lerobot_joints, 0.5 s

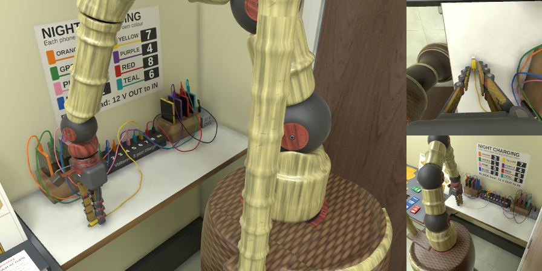R joints -27 19 43 97 -1 21 116, 462 223 24, 0 0 -100, 100 4 0, 21. Torso joints 260. Base. Camera -239 533 695, 60 -62 -51, -72 -70 0
{"j1.pos": -27.4, "j2.pos": 19.0, "j3.pos": 42.5, "j4.pos": 96.8, "j5.pos": -0.7, "j6.pos": 21.4, "j7.pos": 115.9, "grip.pos": 16, "t1.pos": 260.3, "forward.pos": 0.0, "left.pos": 0.0, "turn_left.pos": 0.0}

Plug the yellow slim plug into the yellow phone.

{"j1.pos": -27.3, "j2.pos": 19.6, "j3.pos": 43.0, "j4.pos": 96.5, "j5.pos": -0.2, "j6.pos": 20.3, "j7.pos": 115.5, "grip.pos": 8, "t1.pos": 260.2, "forward.pos": -0.1, "left.pos": 0.1, "turn_left.pos": 0.0}
